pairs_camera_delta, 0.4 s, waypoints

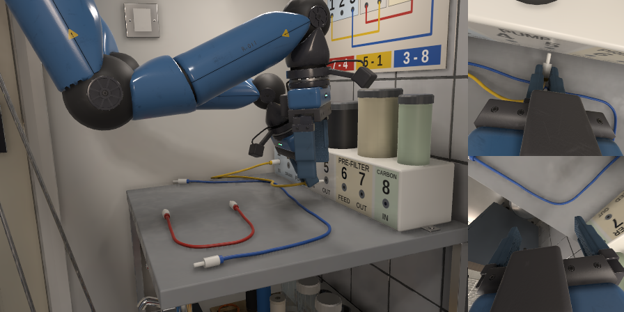R 132 10 654, 10 97 20, 39 -23 89, 94. L 170 52 902, 45 84 31, 33 17 -93, 13. Camera 277, -4 -98 -18

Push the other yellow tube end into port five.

R: position x=+0 y=+0 z=+0 | L: position x=+2 y=-1 z=+1 rotation rx=+0.1 ry=+0.2 rz=+0.0 grip=-13
